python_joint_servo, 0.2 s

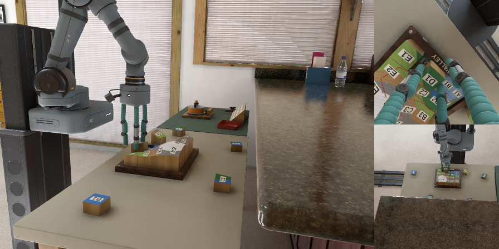R joints 71 -88 12 134 -10 40 -83, 351 -72 70, -1 0 -100, -100 0 1, 52. Torso joints 674. Base. Camera 726 -951 361, -21 95 -23, 97 22 4
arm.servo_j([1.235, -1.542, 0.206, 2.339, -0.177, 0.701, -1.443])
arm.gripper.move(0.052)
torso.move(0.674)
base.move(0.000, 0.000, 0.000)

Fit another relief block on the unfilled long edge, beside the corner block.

arm.servo_j([1.234, -1.539, 0.242, 2.340, -0.167, 0.655, -1.432])
arm.gripper.move(0.014)
